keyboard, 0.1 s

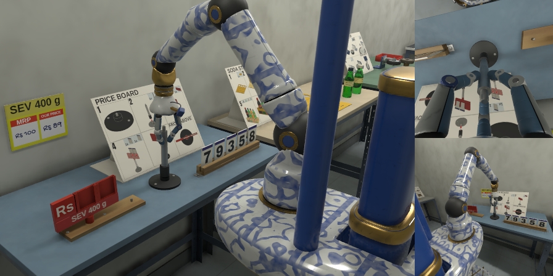R -128 503 1249, -1 100 0, -99 -1 -16, 16, tips 0 -16 146, 14 8 147, -14 9 147. Base. Camera 664, 1 37 93, 100 -2 0

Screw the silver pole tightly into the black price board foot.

> e11 x14
